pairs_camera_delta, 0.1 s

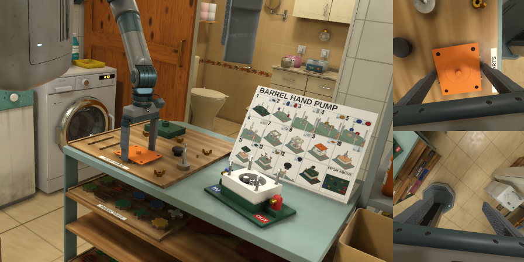R 40 -92 388, -12 94 32, -5 32 -95, 128. L -197 71 1286, -11 94 32, -57 20 -80, 123. Camera 530, 11 -94 -32

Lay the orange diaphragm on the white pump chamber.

R: position x=+0 y=+0 z=+0 rotation rx=+0.1 ry=+0.1 rz=+0.0 | L: position x=+0 y=+0 z=+0 rotation rx=+0.0 ry=+0.0 rz=+0.1 grip=-18
